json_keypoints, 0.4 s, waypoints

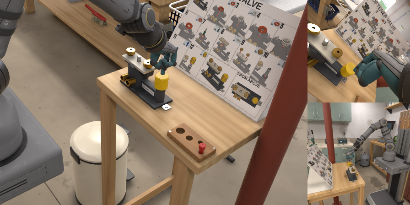R 519 -26 115, 0 0 -100, 100 -1 0, 0, tips 18 37 67, 14 41 105, 5 36 62. Base. Camera -52 -610 644, 54 57 -62, 77 -64 7
{"arm": {"points": [518.8, -25.7, 235.3, 509.1, -25.9, 115.3, 529.1, -26.0, 115.3], "thumb": [17.8, 37.1, 67.5], "index": [14.3, 40.7, 104.8], "middle": [5.0, 36.3, 62.3]}, "base": [0.0, 0.0, 0.000]}

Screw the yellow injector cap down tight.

{"arm": {"points": [526.3, -17.3, 236.0, 516.6, -17.4, 116.0, 536.6, -17.6, 116.1], "thumb": [17.9, 37.5, 67.1], "index": [14.0, 40.5, 104.8], "middle": [5.0, 36.3, 62.2]}, "base": [0.1, 0.1, 0.000]}
